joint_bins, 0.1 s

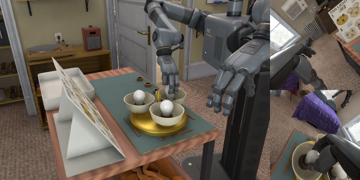R joints 104 41 -91 124 90 -34 17, 377 158 124, 1 0 -100, 1 100 0, 39, tips 17 19 124, 26 75 124, 6 74 124, -13 42 57. L joints -23 66 64 121 74 -100 21, 351 571 277, 0 0 -100, -94 -35 0, 96, tips 17 13 122, 29 -106 123, 6 -107 125, -18 -107 121. Torso joints 580. Camera 630 1012 518, -11 -90 -41, -99 13 -3

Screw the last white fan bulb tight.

126 128 125 133 96 117 179 65 128 128 128 128 128 128 128 128 128 128 128 128 128 128 128 128 128 128 128 255 128 128 128 128 128 128 128 128 128 128 128 128 128
